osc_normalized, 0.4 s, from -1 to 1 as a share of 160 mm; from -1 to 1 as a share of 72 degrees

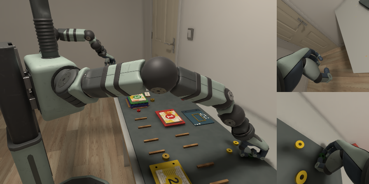R 512 -616 11, 1 0 -100, 73 -68 1, 6, tips 15 25 89, 15 52 91, 5 37 60, -8 34 53. L 502 370 136, 0 0 -100, -99 -17 0, 17, tips 14 -19 90, 14 -60 91, 6 -36 63, -8 -34 56. Base. Camera -79 -769 469, 54 74 -39, 80 -60 -2

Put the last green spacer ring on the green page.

[-0.035, 0.358, 0.152, 0.001, 0.000, 0.014, 1.00, -0.002, 0.010, 0.002, 0.001, -0.016, 0.003, 0.000, 0.001, -0.020, 0.000, 0.000, -0.008, 0.001, -0.002, 0.000, 0.000, 0.000, 0.000, 0.56, 0.000, 0.000, 0.000, 0.000, 0.000, 0.000, 0.000, 0.000, 0.000, 0.000, 0.000, 0.000, 0.000, 0.000, 0.000]
